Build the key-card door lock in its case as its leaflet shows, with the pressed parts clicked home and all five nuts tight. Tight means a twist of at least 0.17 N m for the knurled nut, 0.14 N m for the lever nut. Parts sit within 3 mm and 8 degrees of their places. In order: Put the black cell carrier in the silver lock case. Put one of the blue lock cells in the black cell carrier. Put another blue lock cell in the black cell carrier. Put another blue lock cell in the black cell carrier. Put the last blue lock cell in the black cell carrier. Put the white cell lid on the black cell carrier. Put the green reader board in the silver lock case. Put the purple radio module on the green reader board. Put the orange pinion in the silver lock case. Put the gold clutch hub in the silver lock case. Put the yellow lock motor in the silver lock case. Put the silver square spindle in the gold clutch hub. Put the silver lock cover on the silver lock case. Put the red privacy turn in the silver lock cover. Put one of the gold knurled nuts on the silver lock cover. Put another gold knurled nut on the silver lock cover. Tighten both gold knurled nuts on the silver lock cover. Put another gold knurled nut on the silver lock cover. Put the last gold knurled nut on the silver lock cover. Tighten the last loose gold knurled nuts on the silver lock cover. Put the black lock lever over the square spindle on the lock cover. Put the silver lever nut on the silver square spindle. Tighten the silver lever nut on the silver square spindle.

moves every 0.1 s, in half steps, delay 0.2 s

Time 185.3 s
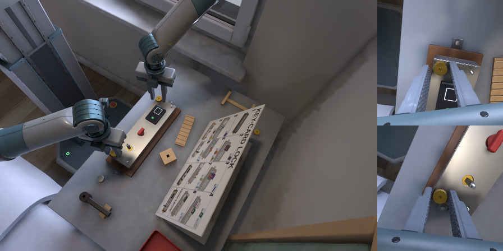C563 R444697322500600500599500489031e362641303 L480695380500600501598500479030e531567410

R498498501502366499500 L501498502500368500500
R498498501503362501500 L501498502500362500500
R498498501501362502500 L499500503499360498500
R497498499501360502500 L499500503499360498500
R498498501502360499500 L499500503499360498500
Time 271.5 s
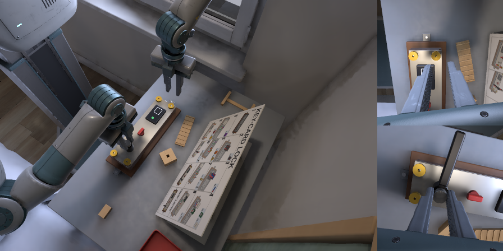C563 R456689328500600500557500582024e398646271 L496670372500600500592500460028e537551425

R498504501500640500500e492512514
R498504501500604500500e497504502
R497504502500558500500
hold
hold
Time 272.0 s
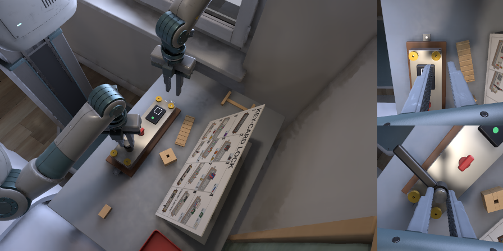C563 R456689328500600500600500494024e395652278 L496670372500600500592500460028e537551425

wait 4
L497498499
hold
hold
hold
R498502501502452499514
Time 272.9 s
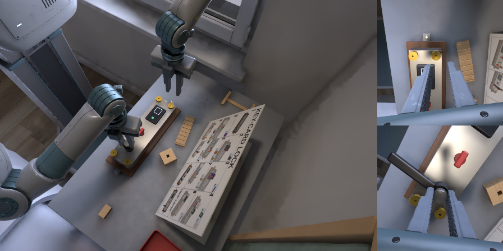C563 R456689328500600500599500485024e395652278 L496670372500600500592500460028e537551425

R498500501502404499506
R498500501500372500500
R498496501500364500500
R497498499501362502500
R497498499501360502500
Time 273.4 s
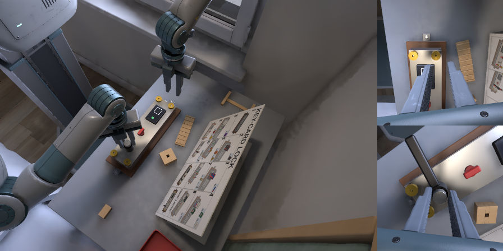C563 R456689328500600500592500539030e398647272 L496670372500600500592500460028e537551425

R497498499501360502500
R498498501502360499500
R498498501502360499500
R498498501503360501500
R498498501501360502500
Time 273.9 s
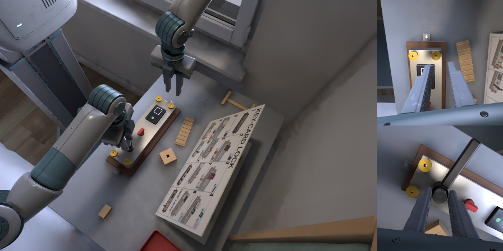C563 R456689328500600499511500599030e405634262 L496670372500600500592500460028e537551425

R498498501500360500500
R498498501500360500500e532440476 L498500501
R497498499500362500500
R497498499501362502500
R498498501501360502500
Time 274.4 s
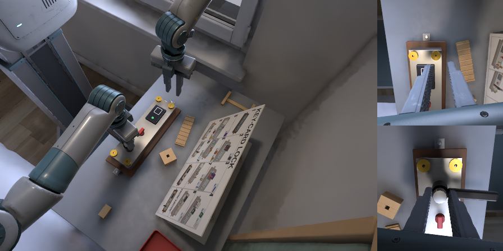C563 R456689328500600499418500558030e412621256 L496670372500600500592500460028e537551425

R498498501501360502500
R498498501500360500500e536438490
R498498501500360500500
R498498501500360500500
R498498501501360502500
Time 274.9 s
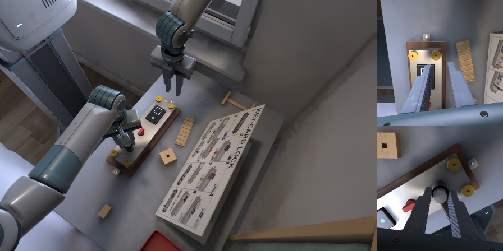C563 R456689328500600500410500457030e419609253 L496670372500600500592500460028e537551425

R498498501501360502500
R497498499501360502500
R498498501500360500500e538436505
R498498501500360500500
R498498501500368500500
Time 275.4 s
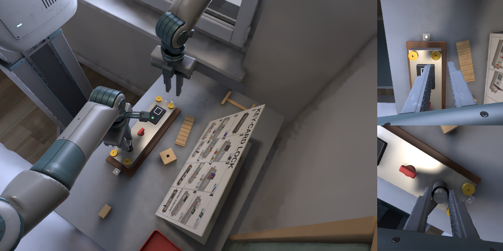C563 R456689328500600500494500400030e427596253 L496670372500600500592500460028e537551425

R497498499500408500500
R497498499500454500485
hold
hold
hold
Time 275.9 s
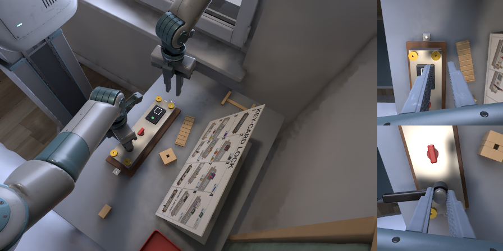C563 R456689328500600500562500421024e433586255 L496670372500600500592500460028e537551425

R498498501500508500500
R498498501500546500500
R498498501500592500500
R498500501500624500500
R498500501500636500500
R498500501500638500500e465554493
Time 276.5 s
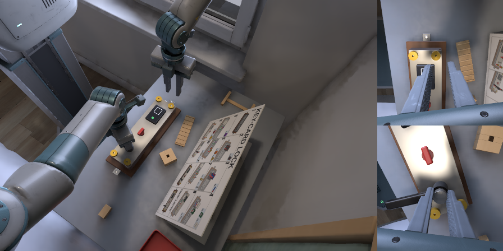C563 R456689328500600500541500409024e431589254 L496670372500600500592500460028e537551425

R498500501500640500500
R498500501500640500500
R497500502500640500500
R497500502500640500500
R497500502500640500500
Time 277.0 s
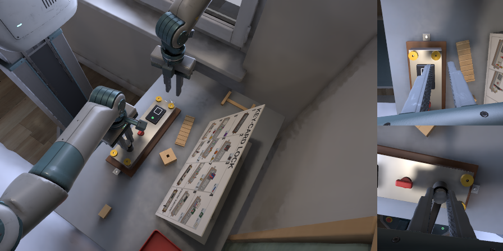C563 R456689328500600500442500419024e424601253 L496670372500600500592500460028e537551425

R497500502500640500500e466554506
R497500502500640500500
R497500502502640499500
R497500502503640501500
R497498502501640502500
